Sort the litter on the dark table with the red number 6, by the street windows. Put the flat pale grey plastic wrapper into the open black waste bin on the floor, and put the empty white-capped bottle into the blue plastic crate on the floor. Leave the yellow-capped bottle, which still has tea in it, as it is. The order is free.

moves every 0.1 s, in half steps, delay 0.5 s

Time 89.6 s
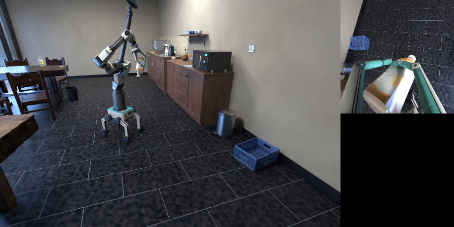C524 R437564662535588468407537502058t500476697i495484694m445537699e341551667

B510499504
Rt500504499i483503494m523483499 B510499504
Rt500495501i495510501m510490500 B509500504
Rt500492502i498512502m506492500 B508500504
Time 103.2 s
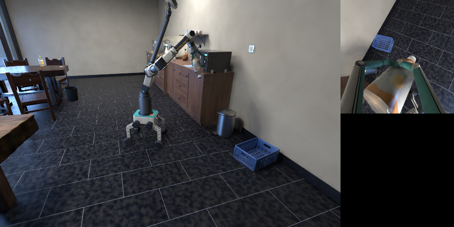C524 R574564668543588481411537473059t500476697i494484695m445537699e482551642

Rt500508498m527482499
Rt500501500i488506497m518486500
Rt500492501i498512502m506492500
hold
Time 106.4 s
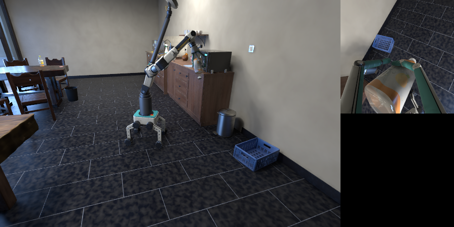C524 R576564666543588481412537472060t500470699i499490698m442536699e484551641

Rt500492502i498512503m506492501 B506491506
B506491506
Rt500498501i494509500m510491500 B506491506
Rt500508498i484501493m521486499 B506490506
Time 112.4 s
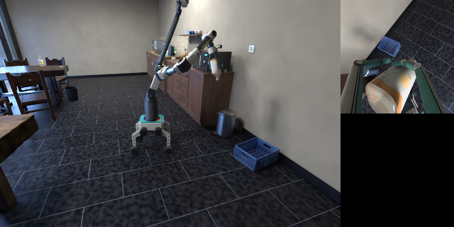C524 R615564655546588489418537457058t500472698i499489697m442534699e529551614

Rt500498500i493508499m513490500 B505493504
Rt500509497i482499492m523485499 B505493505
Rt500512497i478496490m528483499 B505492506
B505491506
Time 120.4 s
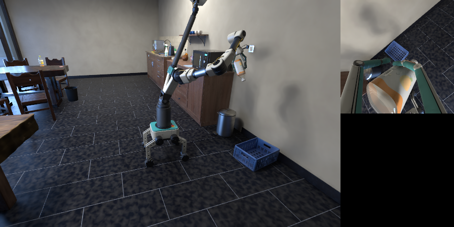C524 R669564650547588500430537439057t500471698i499491698m443534700e594551590

Rt500493502i497510502m507494500 B506491506
Rt500503500i488503497m517489500 B506491506
Rt500513497i479496491m527484499 B506491505
B505491505
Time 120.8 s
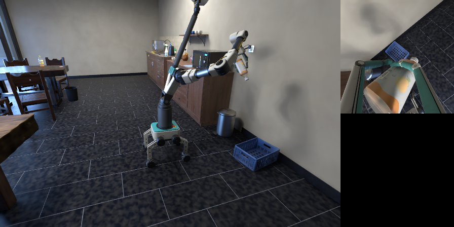C524 R673564650547588500431537438056t500477696i495485695m445534700e599551589

Rt500507498m527484499 B505492505
Rt500500501i489505497m519488499 B505493505
Rt500492502i499511502m508494500 B505494504
B504494504
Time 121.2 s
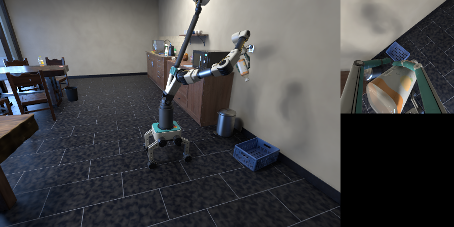C524 R677564651547588501432537437057t500473698i498489697m443533699e605551588

Rt500499500i493507499m513491500 B503495503
Rt500509498i482499493m523486500 B502495503
Rt500512497i478496491m527484499 B502496502
B502497502
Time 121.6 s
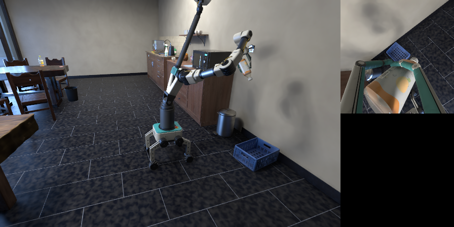C524 R681564651547588502433537436056t500476697i495486695m444533699e609551587

Rt500499500i488504497m519489500
Rt500492502i498510502m508495500
hold
Rt500497501i495508500m511493500 B501499501
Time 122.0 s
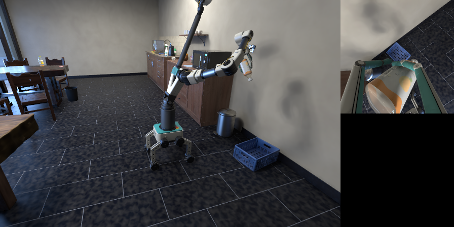C524 R683564651547588502433537435054t500477697i497487696m444532699e612551587

Rt500507498i485500494m520488500 B502498502
Rt500513497i478496490m527484499 B502497502
Rt500510497 B502496502
Rt500503499i485502495m523486499 B503495503
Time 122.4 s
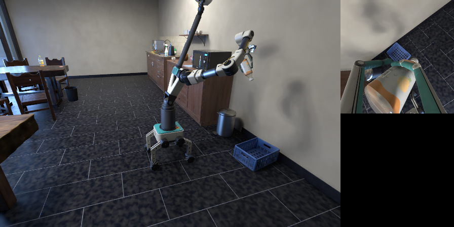C524 R684564651547588502433537435057t500473698i498489697m444533699e613551586

Rt500494502i496509501m510493500 B504494504
Rt500492502i498510502m508494500 B504493504
B504493504
Rt500502499i489503497m516490500 B505493505
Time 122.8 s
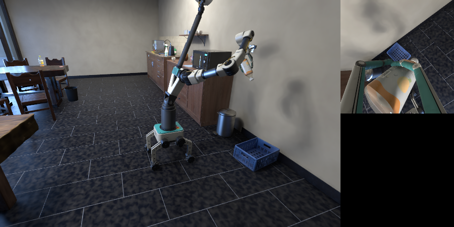C524 R685564651547588503434537435055t500478697i495486695m445533700e614551586

Rt500511497i481497491m525485499 B505492505
Rt500512497i479496490m528484499 B506491506
B506491506
Rt500498501i491506499m516490500 B506491506
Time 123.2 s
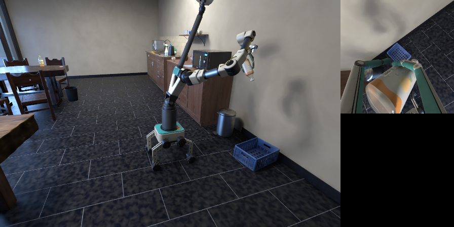C524 R687564651547588503434537434056t500472698i499491698m443533699e617551586

Rt500492502i498510502m507495500 B506491506
B506491506
Rt500497501i494507500m511493500 B506491506
Rt500507498i484499494m521488499 B506491506
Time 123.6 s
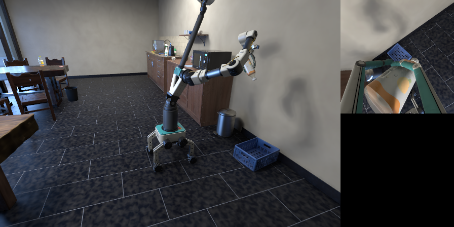C524 R691564652547588504436537433054t500478696i496486695m445532700e622551585

Rt500513497i478495490m528484499 B506491506
Rt500510497 B505491505
Rt500503499i485502495m523487499 B505491505
Rt500494501i496509501m510494500 B505492505
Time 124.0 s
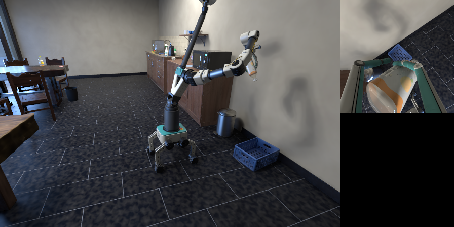C524 R695564652547588505437537432056t500471698i500492698m443533699e627551584

Rt500492502i498510502m507495500 B505493505
B504494504
Rt500502500i489503497m515491500 B504494504
Rt500511497i480497491m525486499 B503495503
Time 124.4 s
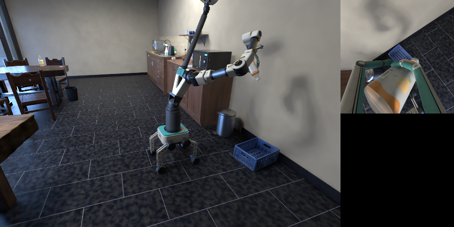C524 R699564653547588505438537431054t500478697i495486695m445532699e632551584

Rt500512497i478495490m527484499 B503496503
Ri481499492 B502497502
Rt500498501i491506499m517490500 B502498501
Rt500492502i499510502m508495500 B501499501
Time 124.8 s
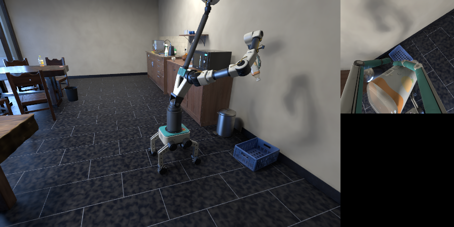C524 R702564653547588506439537430056t500471698i500492698m443533699e636551583

Ri498510502
Rt500499500i493506499m513492500 B500499501
Rt500509498i483498493m522487499 B501498501
Rt500512497i478495490m527485499 B501497501
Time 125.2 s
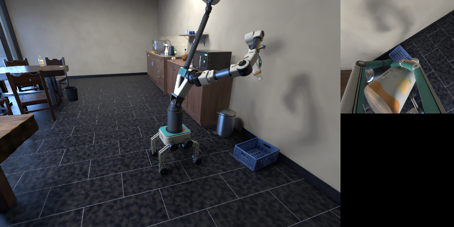C524 R704564653547588506439537430054t500478696i495486695m445532699e639551583

Rm527485499 B502497502
Rt500501500i487503496m520489500 B502496502
Rt500492502i498510502m507495500 B503495503
B504495504
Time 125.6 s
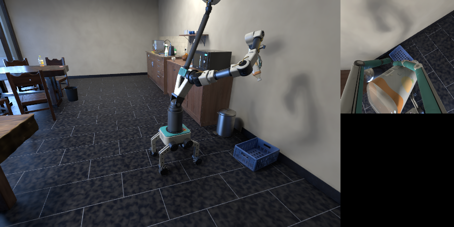C524 R704564654547588507440537430054t500473698i499491698m444532699e640551583

Rt500498500i493507499m512492500 B504494504
Rt500508498i483498493m522488499 B504493504
Rt500512497i479495490m528485499 B505492505
B506492505
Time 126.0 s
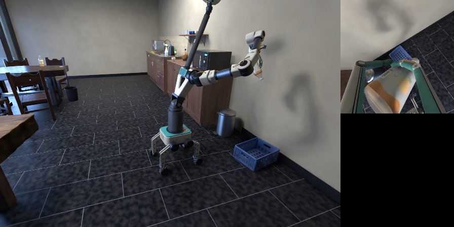C524 R706564654546588507440537429054t500477697i495487695m445532699e641551583

Rt500501500i488503497m520488500 B505492505
Rt500492502i498510502m507495500 B505492506
Ri498510502 B506491506
B506491506
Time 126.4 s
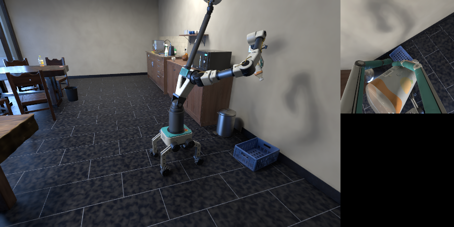C524 R708564654546588507441537429054t500477697i496488696m444532699e644551583

Rt500505499i487501496m518490500 B506491506
Rt500513497i479495491m527485499 B506490506
Rt500512497i479495490m527485499 B506490506
Rt500506498 B506491506
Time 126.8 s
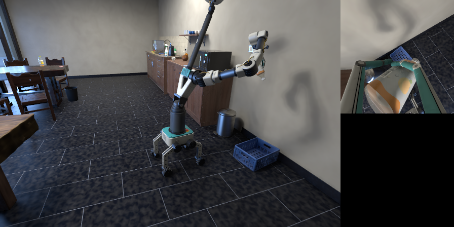C524 R712564655546588508442537428055t500474698i498489697m444532699e649551582

Rt500496501i493506499m514493500 B506491506
Rt500491502i498509502m508496500 B506492505
Rm508496500 B505492505
Rt500502500i488503497m517491500 B505492505
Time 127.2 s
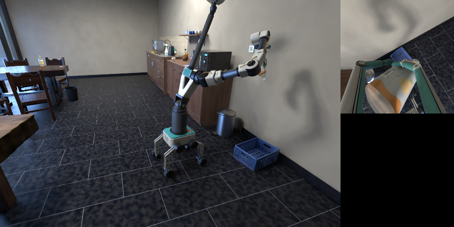C524 R716564656546588509443537427052t500479697i496488696m445531700e655551582

Rt500512497i480496491m526485499 B505493505
Ri479495490m527485498 B504494504
Ri482499492 B504494504
Rt500496501i493506499m513493500 B503495503
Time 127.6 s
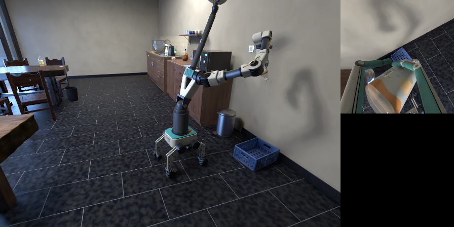C524 R720564657546588510444537426054t500473698i499491697m445532699e660551582

Rt500492502i498509502m507497500 B503496503
Ri498509502 B502496502
Rt500499500i492505499m512493500 B502497502
Rt500509498i483498493m521488499
